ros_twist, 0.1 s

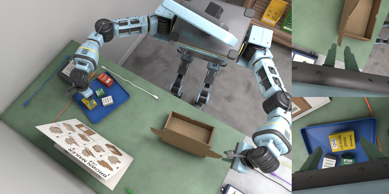R 600 -512 94, 15 -6 -99, -35 -94 0, 93. L 642 267 226, -4 -40 -92, -100 -2 6, 20. Base. Camera 908 50 1232, -36 -20 -91, -40 92 -5

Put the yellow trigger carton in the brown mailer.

right_twist: {linear: {x: -0.011, y: -0.008, z: -0.123}, angular: {x: 0.00, y: 0.00, z: -0.18}}
right_gripper: {position: 0.093}
left_twist: {linear: {x: 0.000, y: 0.000, z: 0.000}, angular: {x: 0.00, y: 0.00, z: 0.00}}
left_gripper: {position: 0.020}
cmd_vel: {linear: {x: 0.000, y: 0.000}, angular: {z: 0.00}}
